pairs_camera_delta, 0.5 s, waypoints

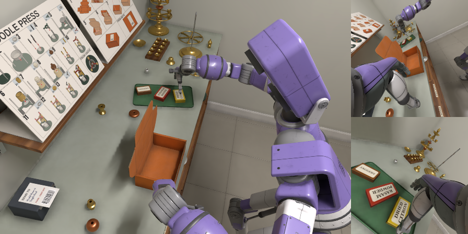R 15 -175 1484, -8 72 69, -16 -69 70, 96, tips 15 -15 121, 21 109 122, 4 110 124, -13 110 119. L -28 271 858, -8 71 69, 9 70 -71, 75, tips 15 -2 124, 21 -92 125, 4 -91 125, -13 -92 122. Base. Camera 1000, 8 -71 -69

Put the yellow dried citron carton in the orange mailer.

R: position x=-4 y=+50 z=+44 rotation rx=+0.1 ry=-1.3 rz=-1.4 thumb thumb_x=+0 thumb_y=+9 thumb_z=+2 index index_x=+0 index_y=-5 index_z=+2 middle middle_x=+0 middle_y=-4 middle_z=+0 ring ring_x=+0 ring_y=-4 ring_z=+3 | L: position x=+0 y=+0 z=+0 grip=+1 thumb thumb_x=+0 thumb_y=+0 thumb_z=+0 index index_x=+0 index_y=+0 index_z=+0 middle middle_x=+0 middle_y=+0 middle_z=+0 ring ring_x=+0 ring_y=+0 ring_z=+0 | base forward=+0 left=+0 turn_left=+0.0
